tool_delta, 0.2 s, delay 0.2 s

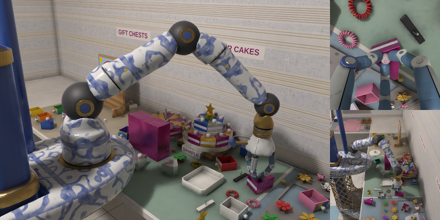R 319 549 833, 0 100 0, 59 0 81, 12, tips 0 -13 146, 13 7 146, -12 7 146. Base. Camera 1391, 1 36 93, 100 -2 0

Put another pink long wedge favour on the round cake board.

R506501466500500499488t500508496i489493494m510494494 B500500500
